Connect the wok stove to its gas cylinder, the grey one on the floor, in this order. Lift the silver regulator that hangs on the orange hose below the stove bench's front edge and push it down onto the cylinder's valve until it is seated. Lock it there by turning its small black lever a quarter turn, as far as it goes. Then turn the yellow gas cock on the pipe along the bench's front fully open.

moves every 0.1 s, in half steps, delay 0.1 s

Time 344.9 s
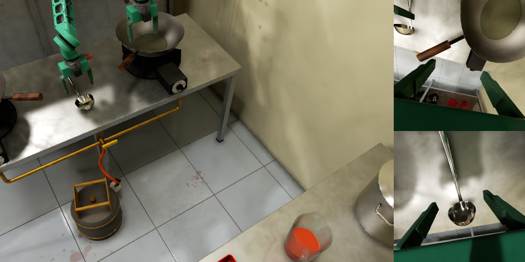C552 R386786534500600500582500558104e363687619 L458731558500600500582500558104e465685650

hold
R503492495 L497500500500494500500
R509478486 L491500502500486500500
R518464476 L486500505500474500500
R523452469 L481500506500466500500
R526452463 L481500506500462500500
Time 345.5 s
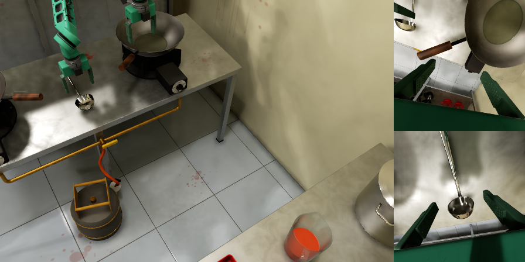C552 R389780530500600500582500558104e363687617 L456731559500600500572500570104e465685651

R529454458 L478500506500460500500
R534464454 L478500506500460500500
R537470448 L478500506500460500500
R536478450 L480500507500460500500
R532480455 L480500507500460500500
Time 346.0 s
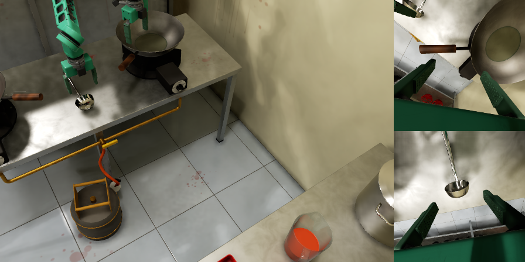C552 R398771519500600500582500558104e366689606 L450731560500600500544500590104e464684652

R526484466 L481500506500464500500
R518488476 L481500506500468500500
R512494484 L486500505500474500500
R505498493 L490500504500480500500
L494502502501488501500
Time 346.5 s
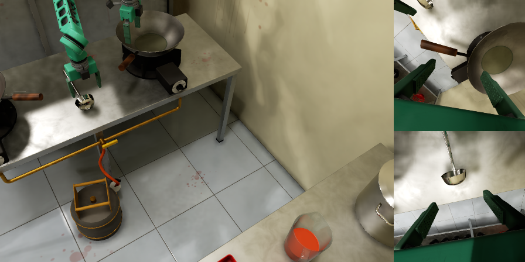C552 R402769513500600500582500558104e368690600 L447731562501600500519500598104e464684653

hold
hold
hold
hold
B503498504
B507495512
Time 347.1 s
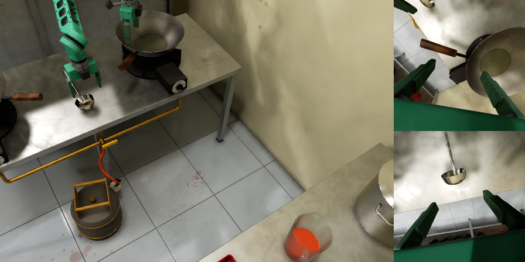C552 R402769512500600500581500558104e368690599 L447731562500600501516499599104e464684653

B512491520
L500498497 B516487527
B521484534
B525482542
B529479548
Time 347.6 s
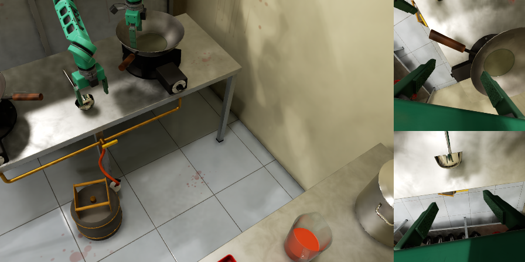C552 R415769499500600500575500567104e372690582 L454731553500600500506500600104e461684646

B533476555
B537474560
B540472565
B543470569
B545469574
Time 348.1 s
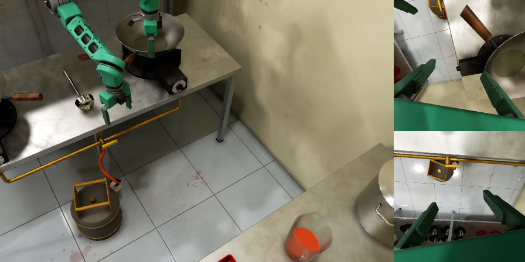C552 R447769477500600500557500582104e386690548 L472731539500600500482500598104e458684630

B548467578
B550466581
B551465582
B551465582
B552465584
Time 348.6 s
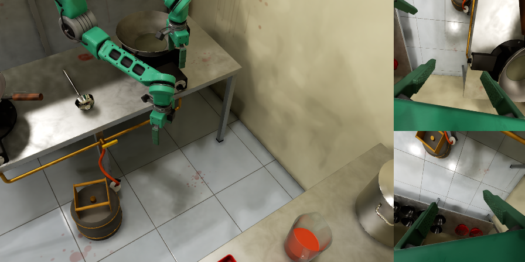C552 R499769460500600500527500596104e415690509 L502731526499600500451500587104e459684610

B552465584
B551465583
B550466581
B549467579
B547468576
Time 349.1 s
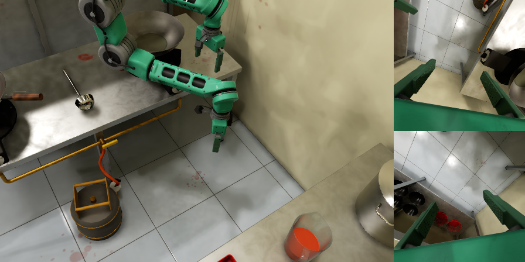C552 R550769459500600500497500600104e455690481 L534731524499600500427500568104e466684590

B544470571
B541471567
B537474561
B534476556
B531478551
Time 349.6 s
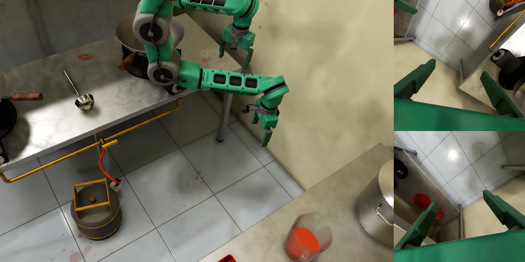C552 R585769469500600500475500597104e492690469 L555731528499600500414500551104e476684577

B526481543
B522484536
B517487529
B513490522
B508493515
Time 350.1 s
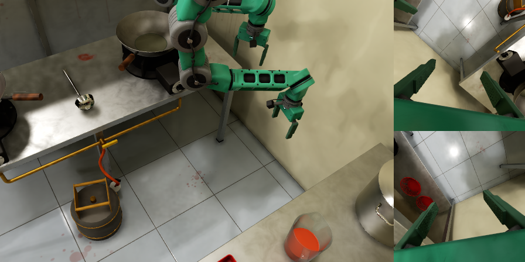C552 R605768478500600500463500593104e512690466 L567731533499600500408500539104e483684571

hold
B500498504
B499497508
B499494516
B498491523
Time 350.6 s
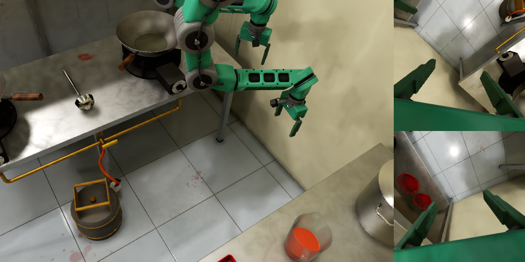C552 R607769480500600500460500591104e515690465 L568731534499600500407499536104e482684569

B497488531
B497486537
B496483544
B496481550
B495479556
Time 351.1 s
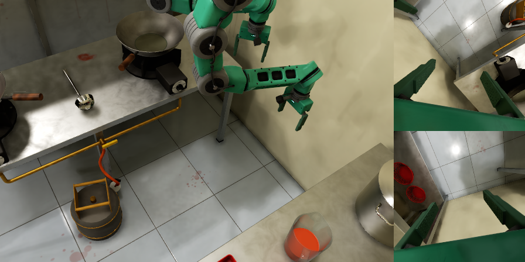C552 R614769490500600500445500583104e525690460 L566731536499600500402500520104e477684558

B495477561
B494476566
B494474570
B494472573
B494471577
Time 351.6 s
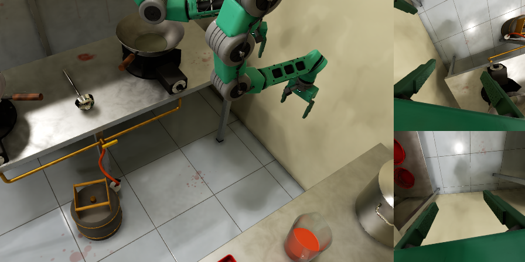C552 R621769506500600500427500568104e542690456 L564731540499600500400499497104e471684539

B494470580
B494469582
B494468583
B493468585
B493469584
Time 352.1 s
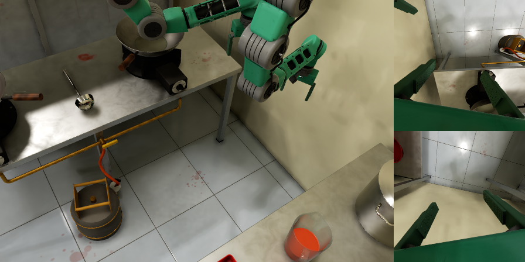C552 R624769529500600500410500543104e565690457 L559731543500600499406500466104e471684514

B494469583
B494469582
B494469581
B494470579
B494472575
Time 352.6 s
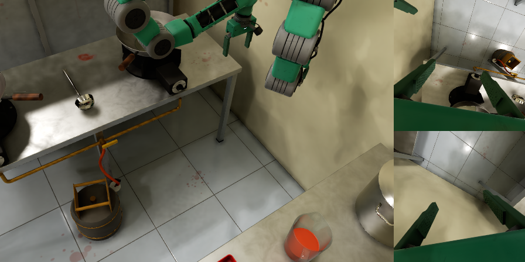C552 R620769551500600500401500513104e585690465 L554731545500600499421500439104e479684491

B494473572
B494474568
B494476564
B495478559
B496480553
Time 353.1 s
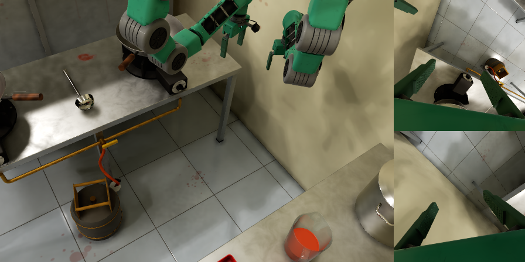C552 R612769567500600500401500488104e600690475 L549731545500600499438500421104e490684474

B496483547
B496485541
B497487534
B497490526
B498493519
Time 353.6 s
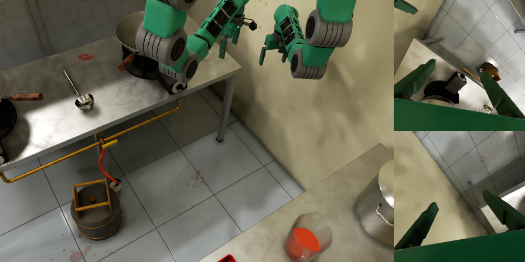C552 R605769576500600500403500474104e607690483 L547731545500600499450500413104e498684466

B499496512
B500498505
hold
hold
hold
hold
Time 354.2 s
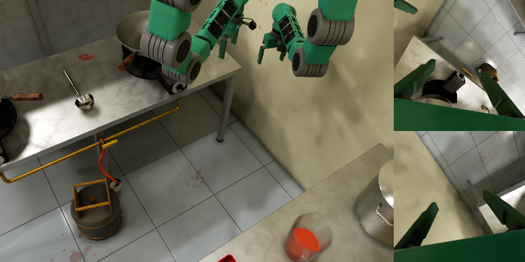C552 R604769577500600500404500472104e607690484 L546731545500600499452499412104e500684465

hold
R500502500 L500502500
R500506500 L500506500
R500512500e500512500 L500512500e500512500
R500518500e500522500 L500518500e500522500
R500526500e500532500 L500526500e500530500
R500532500e500534500 L500532500e500534500
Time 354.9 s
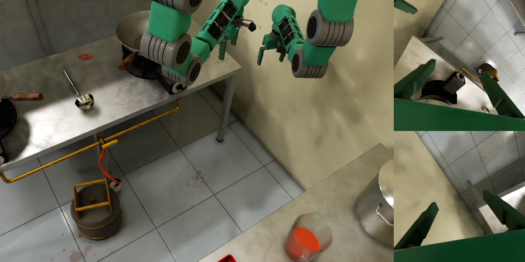C552 R604771577500600500404500472104e607693484 L546734545500600499452500412104e500687465

R500540500e500540500 L500542500e500540500
R500548500e500544500 L500546500e500544500
R500554500e500546500 L500552500e499546499
R500556500e500546500 L500556500e499548499
R500552500e500546500 L500552500e499548499
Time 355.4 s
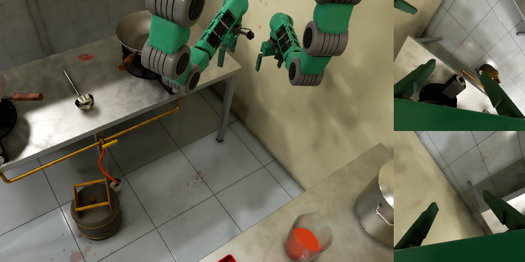C552 R604784578500600500404500472104e607704484 L546746545500600499452499412104e500698465

R500546500e500546500 L500546500e500546500
R500546500e500546500 L500546500e500546500
R500546500e500546500 L500548500e500546500
R500546497e500546500 L500546500e500546500
R500546500e500546500 L500546500e500546500
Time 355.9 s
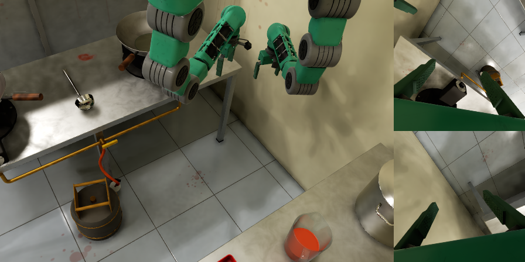C552 R604796577500600500404500472104e607715484 L546758545500600499452499412104e500709465

R500544500e500546500 L500544500e500546500
R500546500e500546500 L500546500e500546500
R500544500e500546500 L500542500e500546500
R500548500e500546500 L500546500e500546500
R500544500e500546500 L500546500e500546500
